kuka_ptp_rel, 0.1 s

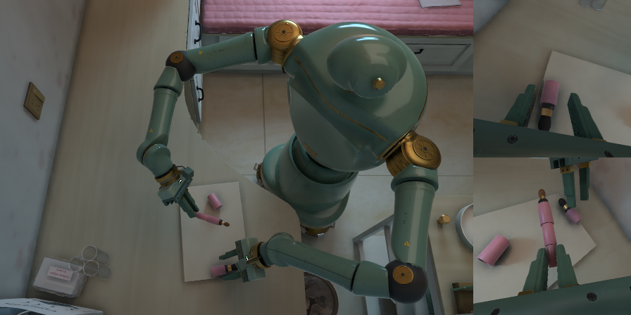R joints 93 36 -85 79 -74 65 -122, 609 -66 864, 1 77 -64, 74 43 52, 13. L joints 115 38 -122 107 -151 40 63, 634 118 828, 63 -34 -70, -48 -88 0, 47. Torso joints 197. Base. Camera 704 218 1938, -26 -29 -92, -76 64 2

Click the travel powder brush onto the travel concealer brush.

R: PTP_REL {A1 -0.02, A2 -0.05, A3 0.00, A4 -0.12, A5 0.03, A6 0.05, A7 -0.09}
R: GRIP(0.0)
L: PTP_REL {A1 -1.97, A2 -0.86, A3 0.57, A4 -1.86, A5 -0.97, A6 -0.53, A7 0.29}
